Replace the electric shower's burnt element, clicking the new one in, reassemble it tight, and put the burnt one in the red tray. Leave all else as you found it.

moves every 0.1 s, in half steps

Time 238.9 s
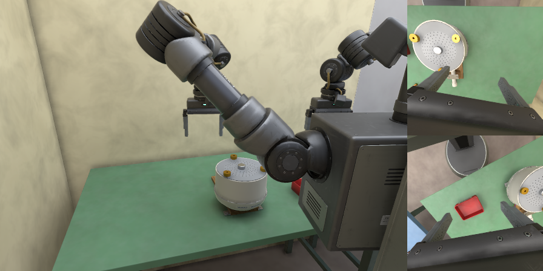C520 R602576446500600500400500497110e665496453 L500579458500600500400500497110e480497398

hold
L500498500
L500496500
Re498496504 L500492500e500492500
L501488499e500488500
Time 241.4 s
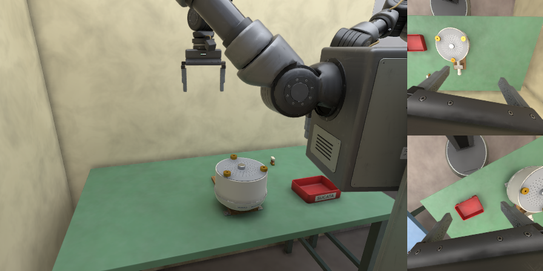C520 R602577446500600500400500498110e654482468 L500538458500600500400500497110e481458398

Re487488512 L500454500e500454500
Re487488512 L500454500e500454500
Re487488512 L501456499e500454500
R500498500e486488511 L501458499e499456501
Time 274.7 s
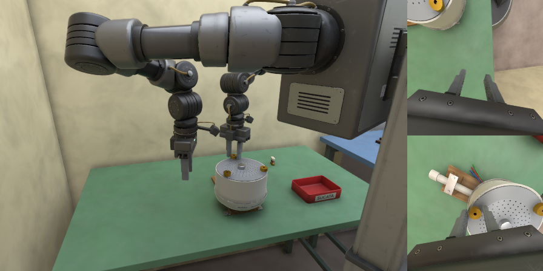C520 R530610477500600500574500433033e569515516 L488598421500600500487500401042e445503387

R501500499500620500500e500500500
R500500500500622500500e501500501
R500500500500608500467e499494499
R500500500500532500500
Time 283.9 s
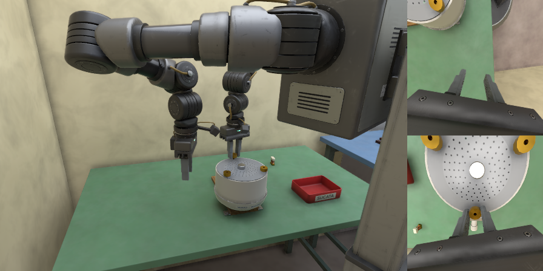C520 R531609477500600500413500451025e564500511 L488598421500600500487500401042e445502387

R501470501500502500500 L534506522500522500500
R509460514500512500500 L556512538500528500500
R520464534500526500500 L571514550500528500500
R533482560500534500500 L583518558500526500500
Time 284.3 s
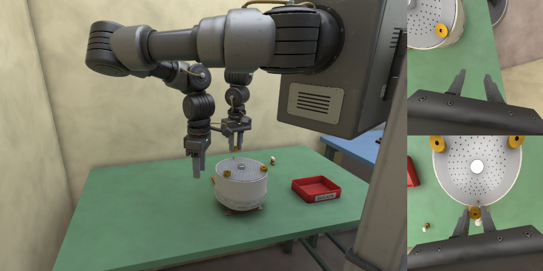C520 R533602481500600500408500461025e566495514 L499600428500600500469500405042e448506402

R543506582500538500500 L587518560500526500500e558520627
R549534590500538500500 L586518558500528500500
R549554584500538500500 L580516556500528500500
R543568576500538500500 L564512543500528500500
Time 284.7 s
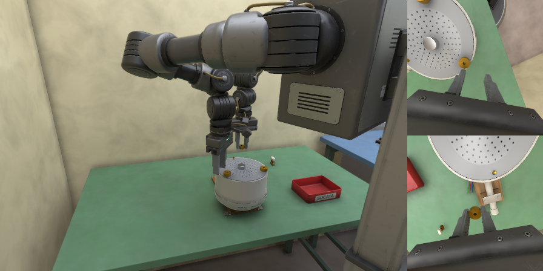C520 R542609498500600500401500486025e577499526 L516604440500600499452499412042e460510426

R538578567500538500500 L546510531500526500500
R535586562501538501500e550580532 L527506518501526499500e527492535
R532588556501536501500e553590526 L516504510501524499500e520478528
R527594552501536501500 L507500504500518500500
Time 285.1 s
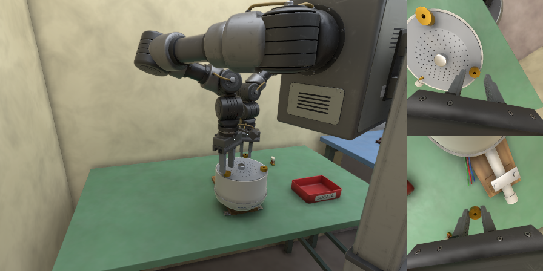C520 R548626510500600500401500512025e587514532 L521605443500600500437500422042e467509435

R525598546500538500500 L503500500500508500500
R520596537500538500500
R516590527500536500500
R509570514501530501500 L499500499
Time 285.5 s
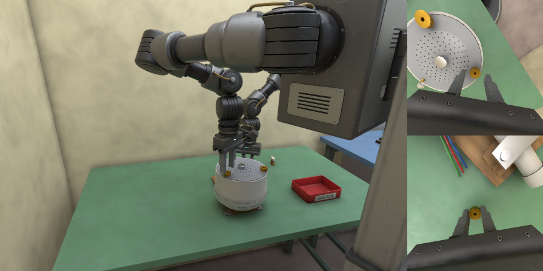C520 R552645517500600499407501536025e593529532 L521605443500600500436500423042e468508435

R503548506501522501500e510548487
R501526501e511534491
R501516501e508524494
R500508500e506512497
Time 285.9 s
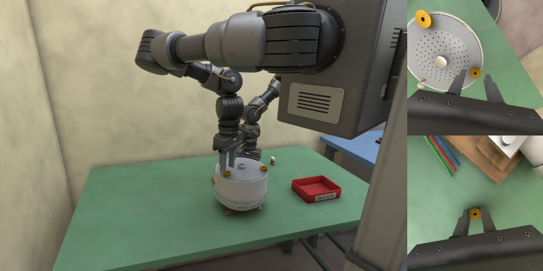C520 R553650518500600500410500543025e595537530 L521605443500600500436500423042e468508435

R499504499500500500517
R499502499
hold
hold
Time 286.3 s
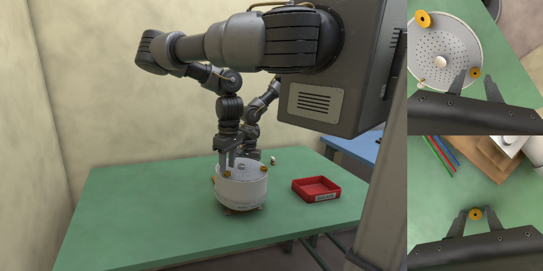C520 R553651517500600500410500543042e595538529 L521605443500600500436500423042e467508435

R500500500
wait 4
L500514500
L501526499
L501526499
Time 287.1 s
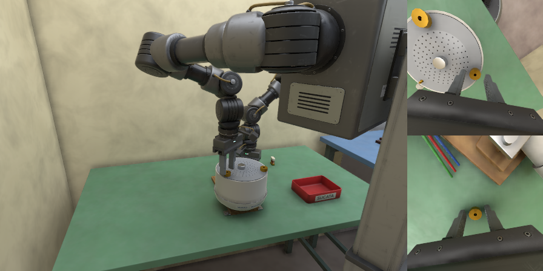C520 R553651517500600500410500543042e595538529 L521607443500600500436500423042e468511435

L500518500
L500510500
L500506500500500500460
L500502500500500500460
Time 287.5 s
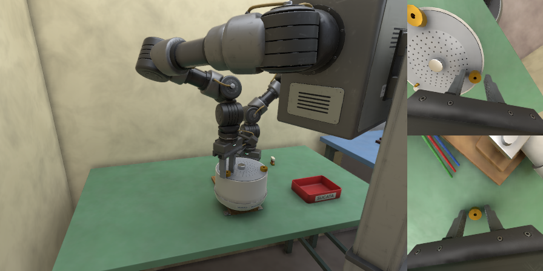C520 R553651517500600500410500543042e595538529 L521610443500600500436500423042e468513435

L500502500500500500460
L500502500500500500472
L500502500500492500500
L500502500500454500500
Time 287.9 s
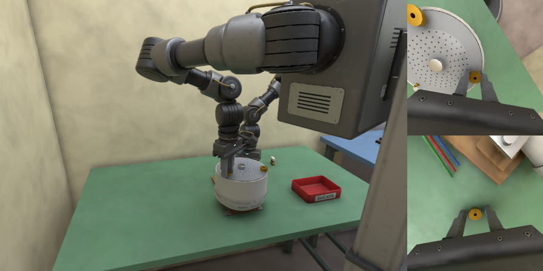C520 R553651517500600500410500543042e595538529 L521610443500600500437500422025e468513435

L500502500500410500500
L500502500500386500500e499502499
L500502500500378500500
L500502500500376500500
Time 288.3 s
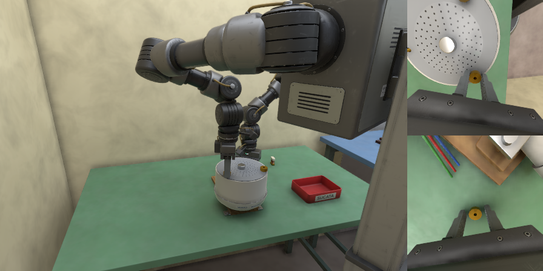C520 R553651517500600500410500543042e595538529 L521610443500600500500500400025e467514434

L500500500500378500500
L500500500500378500500
L500500500500378500500e501504499
L500500500500378500500
